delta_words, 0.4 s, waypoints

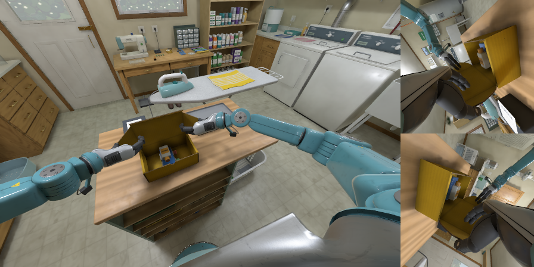R -44 397 444, -59 37 72, -77 1 -63, 52, tips 15 14 124, 21 78 126, 4 84 125. L -271 394 334, -18 36 91, -98 0 -20, 55, tips 15 -12 125, 21 -80 126, 4 -84 125. Base. Head -20 46. Camera 556, 0 72 69, 100 0 0

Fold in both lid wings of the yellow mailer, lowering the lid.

R left 10 down 1 near 18 cw 8 close 6t500506500i500500500m500500500 L right 18 down 1 near 3 ccw 8 close 6t500495500i500500500m500499500 B500500500
